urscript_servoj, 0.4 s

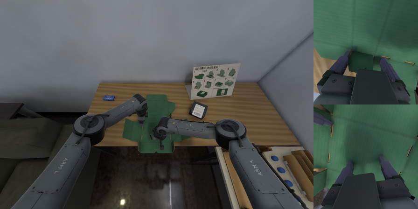R joints 69 11 -110 81 -52 -26 130, 471 1 18, 23 11 -97, 42 -91 0, 79. L joints 73 6 -108 46 -63 -6 43, 600 120 37, 11 9 -99, -99 0 -11, 92. Torso joints 488. Base. Head 0 57. Camera 230 0 828, 54 0 -84, 0 -100 0
servoj([1.2125, 0.1953, -1.9140, 1.4163, -0.9036, -0.4598, 2.2744]) # right
rq_move(40) # right
servoj([1.2789, 0.1007, -1.8898, 0.7951, -1.0982, -0.1134, 0.7470]) # left
rq_move(5) # left
set_torso([0.488])
set_base([0.000, 0.000, 0.0000])
set_head([0.0014, 1.0004])

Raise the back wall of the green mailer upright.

servoj([1.1984, 0.1887, -1.9261, 1.3987, -0.8783, -0.4693, 2.2604]) # right
rq_move(39) # right
servoj([1.3009, 0.1442, -1.8631, 0.8719, -1.1342, -0.1088, 0.7677]) # left
rq_move(21) # left
set_torso([0.487])
set_base([0.000, 0.000, 0.0002])
set_head([0.0036, 0.9993])
